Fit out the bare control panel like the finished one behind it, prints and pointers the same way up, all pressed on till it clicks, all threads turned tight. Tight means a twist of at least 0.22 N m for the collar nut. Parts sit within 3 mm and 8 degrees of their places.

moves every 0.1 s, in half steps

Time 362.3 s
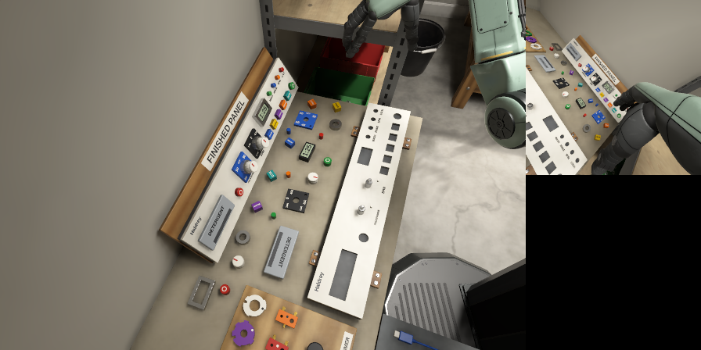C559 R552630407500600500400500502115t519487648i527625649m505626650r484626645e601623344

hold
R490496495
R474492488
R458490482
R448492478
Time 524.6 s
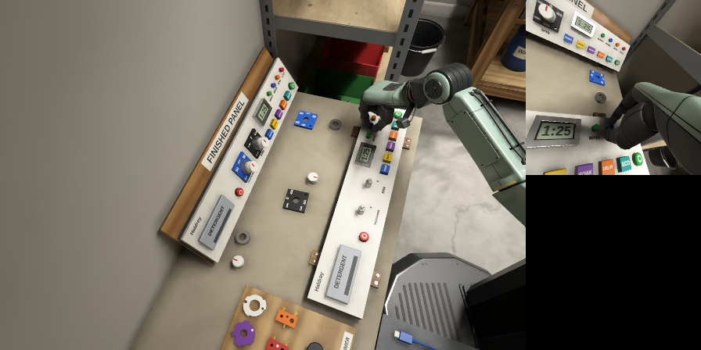C559 R555686396498600503439497579004t519541649i521573650m508554576r486552568e613643296

hold
Rt500497500
hold
Ri500499500
hold
R500498500t501500500
R500494500t500501500
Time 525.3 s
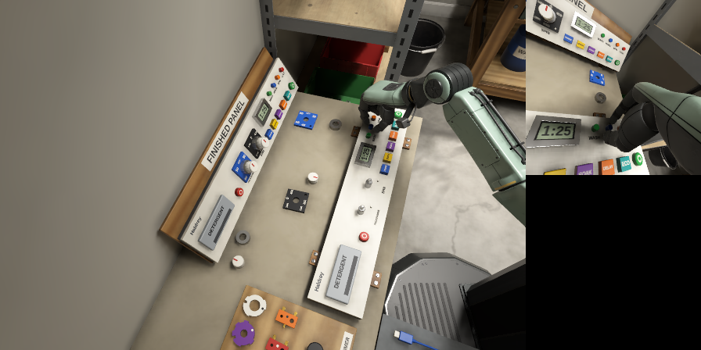C559 R555685396498600503439497579008t520537649i521574650m508554576r486552568e613643297

R500490500m500500502r501498503
R499486498i500501500m500500505r501497507
R490480504497500499500t500499500m500497507r501497508
R479476508496500498500t500499500m500499508r500499507
R468480513496500498500m500501505r500500505
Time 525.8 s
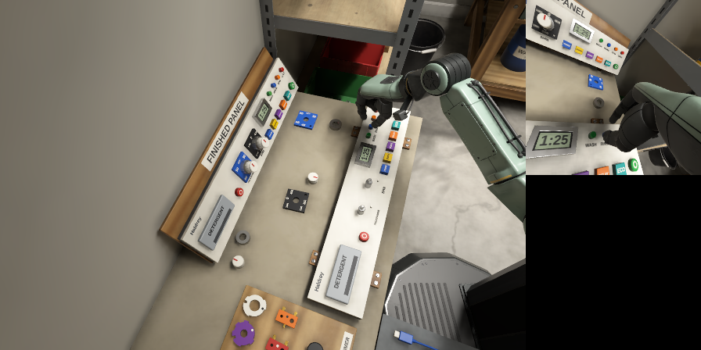C559 R552680397499600501439499579008t519537649i521575650m508552584r487548577e611642299

R461484517m500501505
R468490513r500500502
R479494508m500500503
R490496504
hold
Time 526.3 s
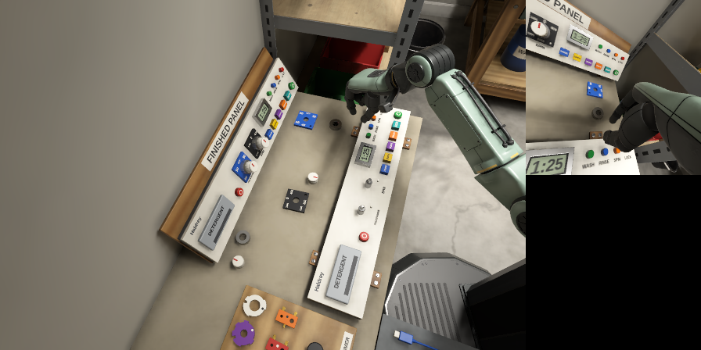C559 R545678400500600500439500579008t519537649i521575650m508553589r487548579e607641305

hold
R500500500m500500501
hold
Rt500495501i499507501
Rt499480503i498524503
Rt500463502i499539501
Rt501458498i500540497
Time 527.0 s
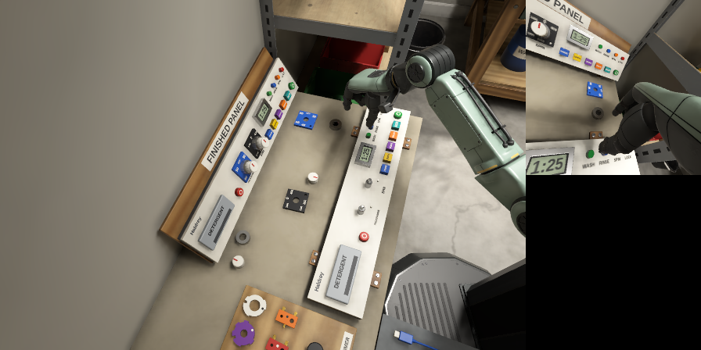C559 R545679400499600500439499579052t519509652i519607653m508553590r487548579e607641305

Rt501470496i501525495
hold
Rt500494498
hold
R500498500t500501500i499499500
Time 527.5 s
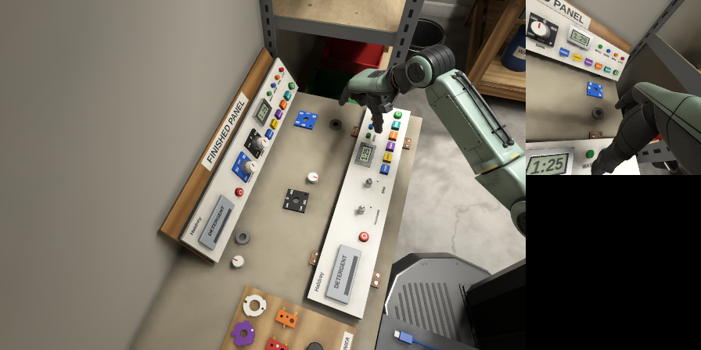C559 R545679400499600500439499579081t520487647i520621650m508553590r487548579e607641305

R497486502500504500500t499505501i499496500
R489476505498510501500t500509501i500493500
R475484509498522504500t500510501i500493499
R462498515497532507500t500511500
R455504519495538508500t500511500i500495499
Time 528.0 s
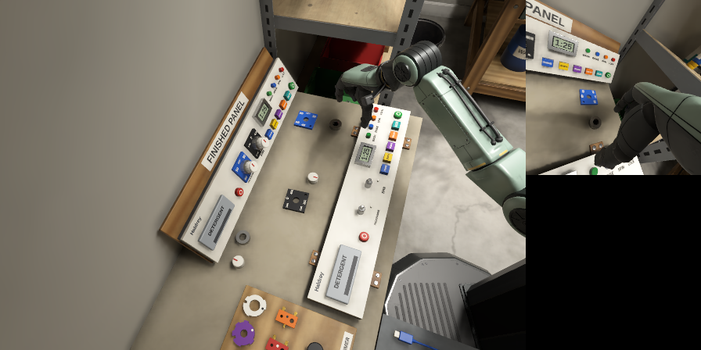C559 R540675402496600499452499588063t520499649i520609650m508553590r487548579e604640307

R454508517496540509500t500511500i500493500
R454508517498540508500t500509498i500491496
R456510516498540508500t500510492i500490490
R454508517499538510500t501506497i500497501m500500499
R456510516499538510500t500505501i500496502m500500497r500500498
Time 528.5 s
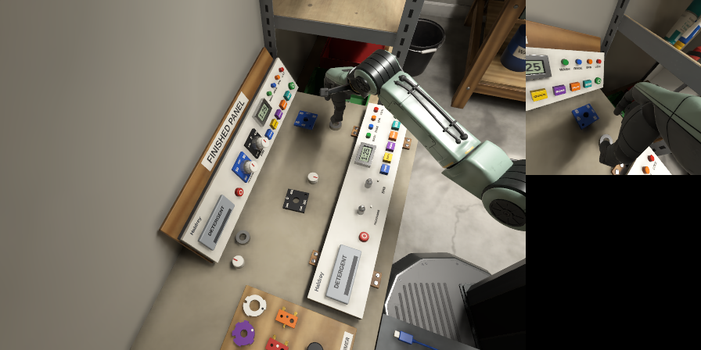C559 R527678407487599498489500599041t520516644i520597645m508553590r487548579e596637313

R456512516501540509500t499498501i500498495m499500500r500500501
R455512514502540511500t499500494r500500501
R456518513502538511500t500500493m500500502
R459524514503536508500t500501499i500500499
R464532511502530506500t500500498i500501500
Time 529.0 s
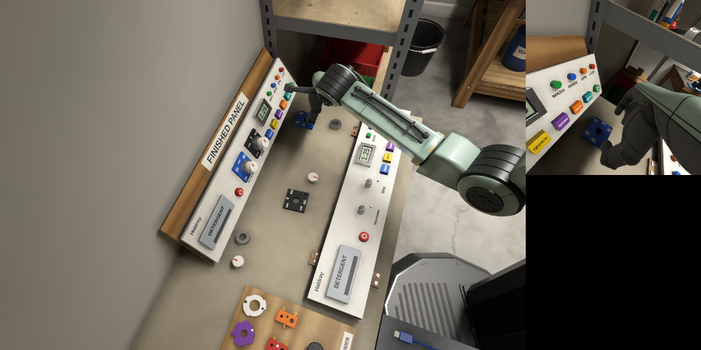C559 R513684412479598506529500596039t520516641i520595640m508553590r487548580e584632318

R472538508502524506500
R483538506502516503500
R491534501501508502500t500500499
R497524499
R500514500
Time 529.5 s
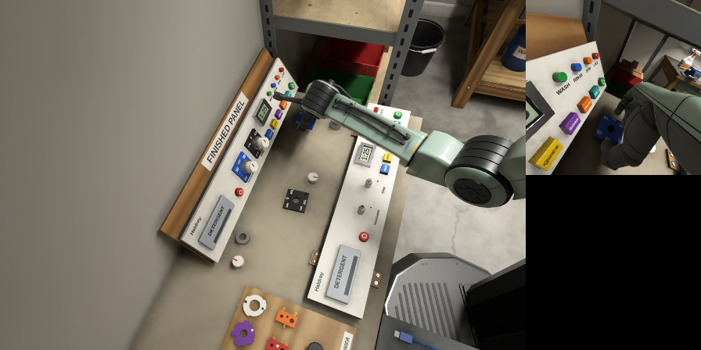C559 R510692413478597509539500592039t520516639i520596640m508553590r487548580e578629321

hold
hold
hold
R502508499
R500516500
R500516500
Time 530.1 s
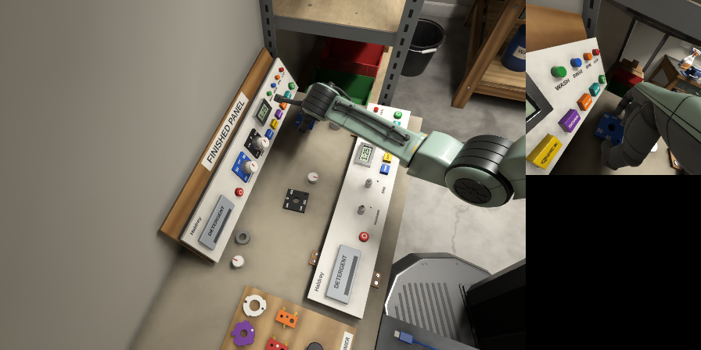C559 R510695413477597509538500592039t520516639i520596640m508553590r487548580e578628321

R500510500t501502497i501498497
R500506500t502505492i502495492
Rt502505492i502495492
Rt501505493i501496494
Rt500501500i499500500
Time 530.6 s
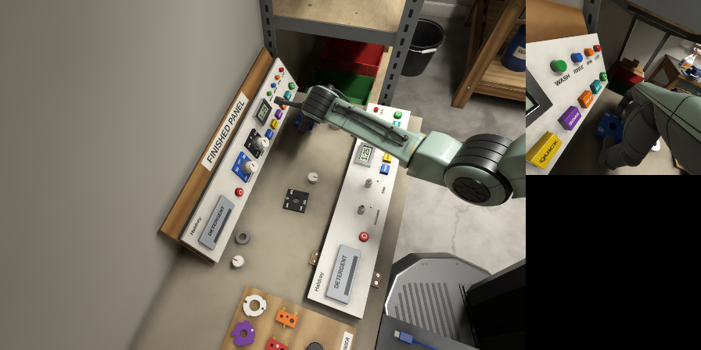C559 R510696413478597509538500592031t522522630i522591631m508553590r487548580e578628321

Rt499502501i500496500m500500499r500500499
Rt500506501i501492499m500499496r500500496
R500496500t500510499i501490497
R500490500m500500496r500500496
R502472496500498500500t501510497m500500496r500500497
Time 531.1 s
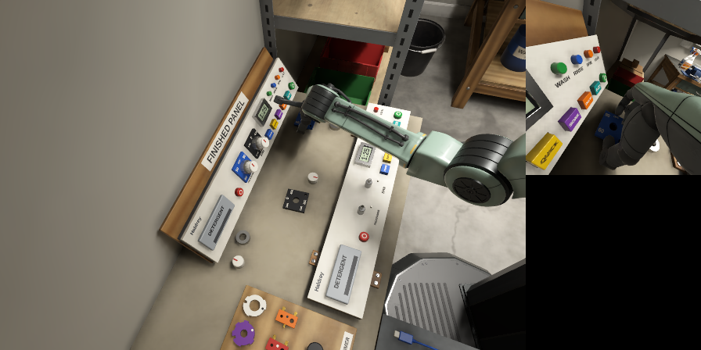C559 R510695413477597509538500592031t521521632i521590632m508552586r487548576e578628321

R504454491500494500500m500500496r500500497
R510448475500486500500m500500496r500500497
R517450456500476500500m500500496r500501497
R523462438500466500500
R527472426500458500500m500500496r500501497
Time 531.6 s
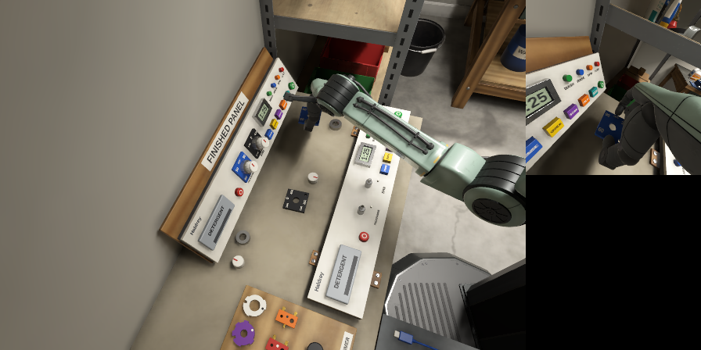C559 R513683404476597506521500598031t522521632i521590632m508552579r487549571e588635312

R530484417500452500500
R530490410500450500500
R529494408499448498500m500502499r500501498
R529496408497446499500
R529498408498448501500
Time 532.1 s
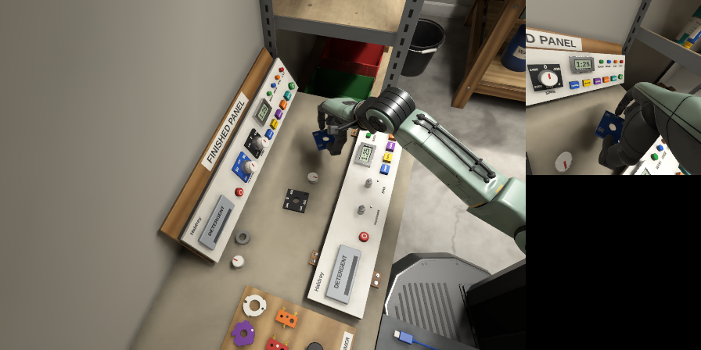C559 R522679379477597494474499596032t522521632i521590632m508554576r487551568e607642295

R532496409498448501500
R531496407497446499500
R530496405497446499500
R531496403498446501500
R531496400498444501500
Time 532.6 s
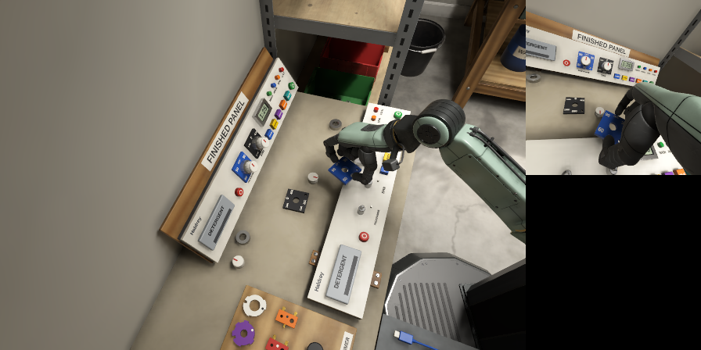C559 R530678353482597484430499572032t522521632i521590632m508554576r487551567e621643281

R530498405497446499500
R525498416497452499500
R519504436497462499500
R512510459497476499500
R506512480497488499500
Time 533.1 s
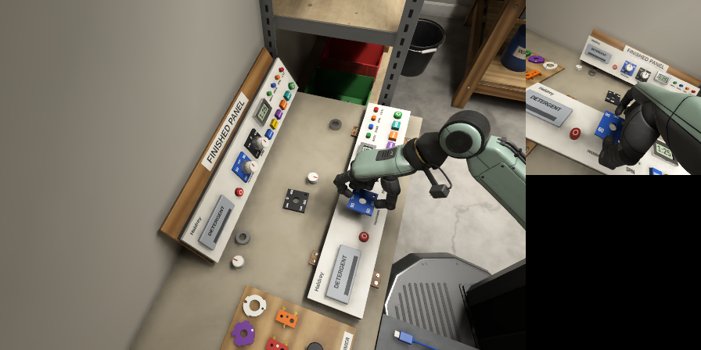C559 R537678333490597479408499540032t522521632i521590632m508554576r487551567e628642274

R503512493
R500508500
hold
hold
R500500500500498500500
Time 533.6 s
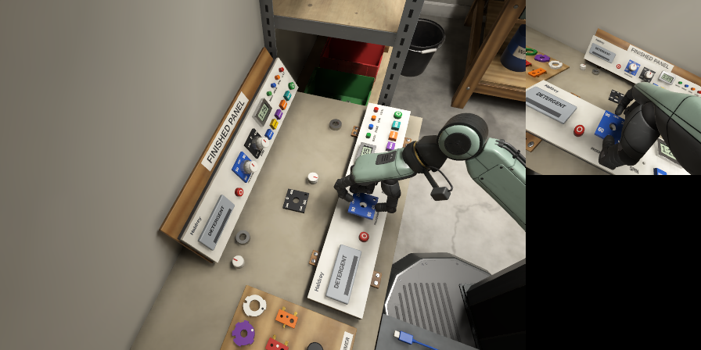C559 R537679332491597478407500538032t522521632i521590632m508554576r487551567e628642274

R500502500
R500512500497498499500
R499522498
R498528501500500500500
R500528500
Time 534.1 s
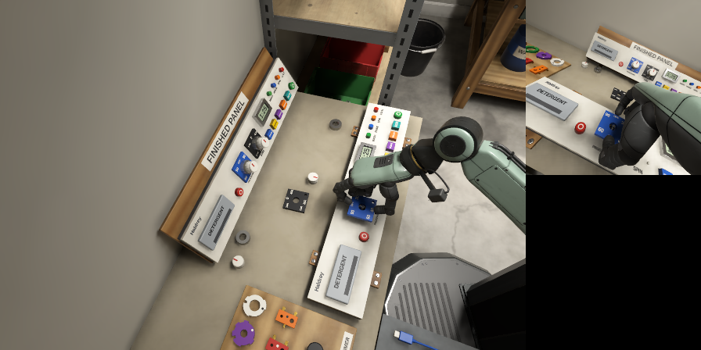C559 R537683332491597477407500536032t522521632i521590632m508554576r487551567e628642274

R500522500
R502518499
R500512500
R500508500
hold
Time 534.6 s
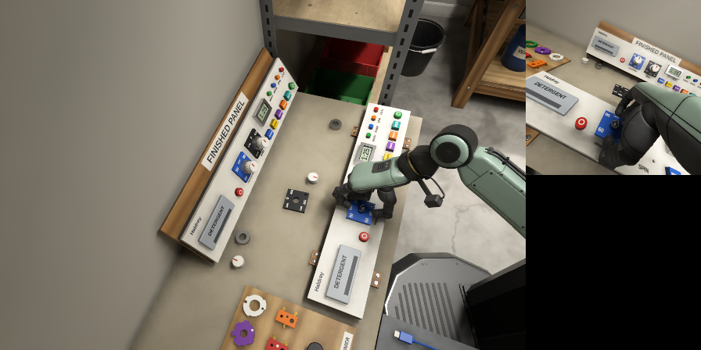C559 R537688332491597477407500537032t522521632i521590632m508554576r487551567e628642274

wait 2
Rt500505499i501495499
R500498500t500501500i500499500
R500496500t500499501i500501501
R500492500
R500490500t500499501i500501501
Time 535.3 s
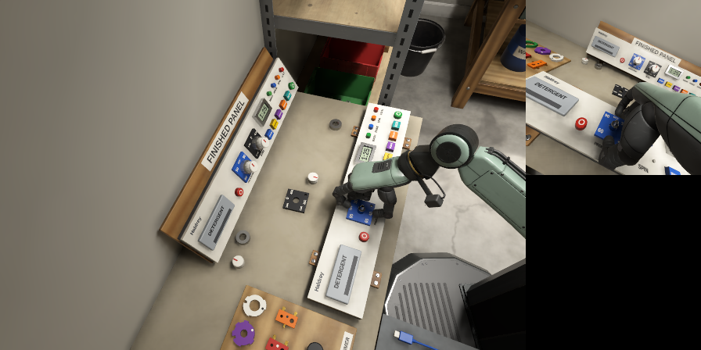C559 R537687332491597477407500537033t522521633i521591633m508554576r487551567e628642273

R500486500t499498503i499502503m500499506r500498505
R500480500t497495508i498505508m500500507r500497507
R498474501t498498505i499501502m500500507r500498509
R492466503t498499502i499502503m500500507r500500507
R478460507m500499506
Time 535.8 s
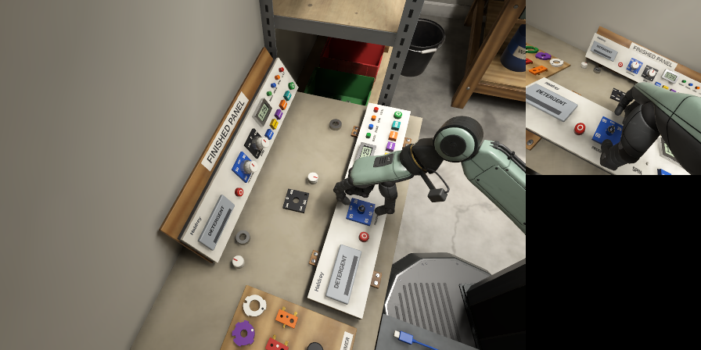C559 R537682332491597477407500537038t520517639i520594638m508554584r487548576e627642275

R448466519500496500500t500499500r500500503
R418476528500494500500m500499502
R403488533500494500500r500500501
R398498536m500500501
R399514535501496502500
